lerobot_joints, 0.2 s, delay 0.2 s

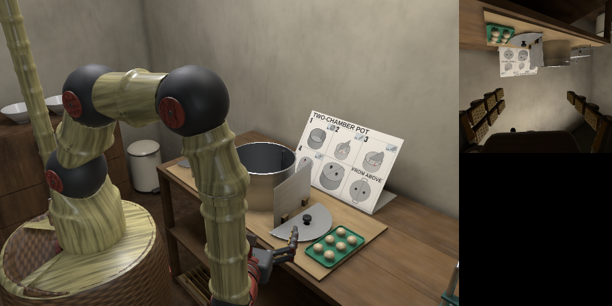R joints 57 32 42 105 78 86 2, 445 -141 242, 70 71 -7, -71 70 0, 132. Torso joints 288. Base. Camera 51 -800 860, 36 81 -46, 91 -42 -3
{"j1.pos": 56.9, "j2.pos": 31.7, "j3.pos": 41.6, "j4.pos": 104.8, "j5.pos": 77.8, "j6.pos": 86.5, "j7.pos": 1.9, "grip.pos": 100, "t1.pos": 288.4, "forward.pos": 0.0, "left.pos": 0.0, "turn_left.pos": 0.0}

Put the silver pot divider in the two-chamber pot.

{"j1.pos": 54.2, "j2.pos": 30.8, "j3.pos": 41.4, "j4.pos": 103.6, "j5.pos": 76.7, "j6.pos": 85.5, "j7.pos": -1.8, "grip.pos": 70, "t1.pos": 288.4, "forward.pos": 0.2, "left.pos": 0.0, "turn_left.pos": 0.0}
